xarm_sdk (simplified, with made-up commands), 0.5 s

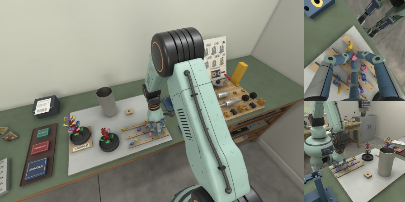R 364 -112 41, -35 6 -93, -10 99 10, 14, tips 0 -15 147, 13 8 147, -13 8 147. Base. Camera 37 164 736, 56 -40 -73, -58 -82 0
arm.set_servo_cartesian([364.4, -111.5, 41.1, 173.7, -20.0, -172.3])
arm.set_gripper_position(86)
arm.move_thumb(0.0, -14.8, 146.8)
arm.move_index(13.4, 7.9, 146.7)
arm.move_middle(-13.2, 7.8, 147.0)
base.move(0.0, 0.0, 0.0)

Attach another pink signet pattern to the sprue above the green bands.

arm.set_servo_cartesian([363.6, -111.0, 39.9, 173.7, -20.0, -172.4])
arm.set_gripper_position(0)
arm.move_thumb(0.0, -4.7, 146.9)
arm.move_index(5.3, 3.6, 146.9)
arm.move_middle(-4.5, 2.6, 147.1)
base.move(0.1, 0.1, 0.0)
